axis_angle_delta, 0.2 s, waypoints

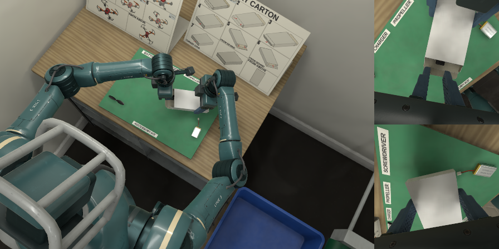R 542 -95 73, -15 34 -93, -91 -41 -1, 73. L 506 7 130, 1 -2 -100, -91 -42 0, 24. Base. Camera 106 -243 1242, 27 12 -95, 41 -91 1

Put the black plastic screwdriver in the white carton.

right position: 0.1 -0.1 0.2; rotation: 0.91 0.41 0.00 2.5; gripper: 7.1
left position: 0.9 2.3 2.2; rotation: -0.80 -0.49 0.35 4.3; gripper: 3.8
base: 0.0 0.0 0.0
